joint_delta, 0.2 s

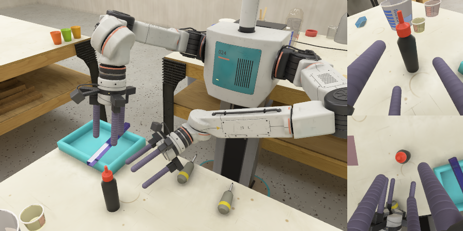R joints 113 25 83 73 67 104 165, 742 -92 237, 26 5 -96, 49 -87 9, 59. L joints 98 31 69 113 -7 63 83, 712 -40 108, 87 -37 -33, -39 -92 1, 85. Torso joints 719. Camera 1103 351 658, -70 -47 -55, -56 83 0

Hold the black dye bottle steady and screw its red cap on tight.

R499499500498501501499500 L500499500498500500500500
